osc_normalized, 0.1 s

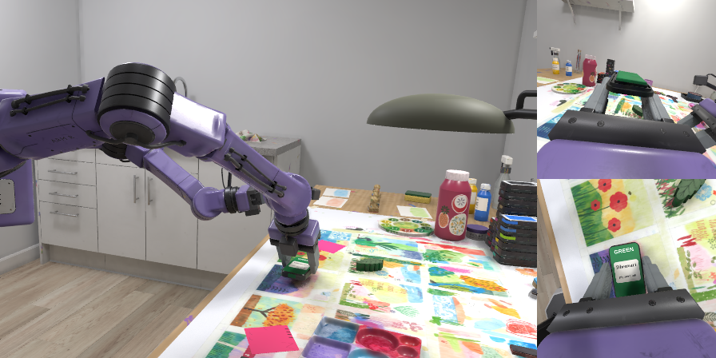R 633 -314 36, 42 33 -85, 61 -79 -1, 54. L 689 -150 157, 80 -55 24, -56 -83 0, 55. Camera 126 -1065 395, 48 86 -19, 88 -48 5

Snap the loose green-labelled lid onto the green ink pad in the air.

[0.005, 0.022, 0.098, -0.011, 0.001, -0.099, 0.06, 0.000, 0.000, 0.000, 0.000, 0.000, 0.000, 0.05]
